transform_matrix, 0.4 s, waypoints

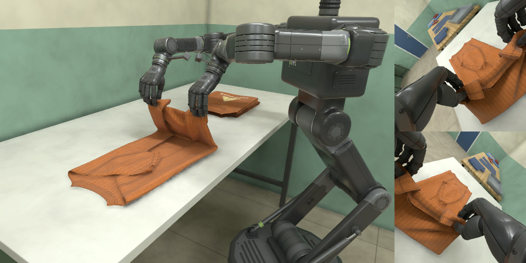R 565 -143 157, 0 1 -100, 57 82 1, 3, tips 17 40 122, 21 58 125, 4 58 124, -13 55 122, -27 57 109. L 429 -8 157, 0 0 -100, -81 -58 0, 2, tips 17 -40 123, 21 -58 126, 5 -57 125, -13 -52 122, -27 -54 109. Base. Camera 634 963 481, -19 -91 -37, -98 19 3
right matrix: -0.823 0.569 0.003 0.565 0.569 0.823 0.006 -0.143 0.001 0.007 -1.000 0.157; gripper: 0.003; thumb: 0.017 0.040 0.122; index: 0.021 0.058 0.125; middle: 0.004 0.058 0.124; ring: -0.013 0.055 0.122; little: -0.027 0.057 0.109
left matrix: 0.581 -0.814 0.001 0.429 -0.814 -0.581 0.004 -0.008 -0.003 -0.003 -1.000 0.157; gripper: 0.002; thumb: 0.017 -0.040 0.123; index: 0.021 -0.058 0.126; middle: 0.005 -0.057 0.125; ring: -0.013 -0.052 0.122; little: -0.027 -0.054 0.109
base: 0.000 0.000 0.000

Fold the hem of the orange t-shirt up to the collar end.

right matrix: -0.823 0.568 0.003 0.565 0.568 0.823 0.005 -0.142 0.001 0.005 -1.000 0.157; gripper: 0.000; thumb: 0.017 0.050 0.118; index: 0.020 0.052 0.122; middle: 0.004 0.056 0.123; ring: -0.013 0.056 0.122
left matrix: 0.580 -0.814 0.001 0.429 -0.814 -0.580 0.003 -0.006 -0.002 -0.003 -1.000 0.157; gripper: 0.000; thumb: 0.017 -0.053 0.118; index: 0.020 -0.048 0.122; middle: 0.005 -0.053 0.123
base: 0.084 0.082 0.001
